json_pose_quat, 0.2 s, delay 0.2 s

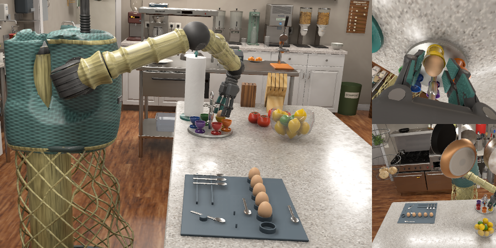R 625 345 87, -22 -19 -96, 66 -75 0, 50. Base. Camera 750 -1898 665, -13 95 -28, 99 15 4
{"arm": {"position": [0.625, 0.345, 0.087], "rotation": [0.051, 0.925, 0.351, -0.140], "gripper": 0.050}, "base": [0.000, 0.000, 0.000]}

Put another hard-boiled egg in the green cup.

{"arm": {"position": [0.628, 0.339, 0.116], "rotation": [0.051, 0.926, 0.347, -0.140]}}
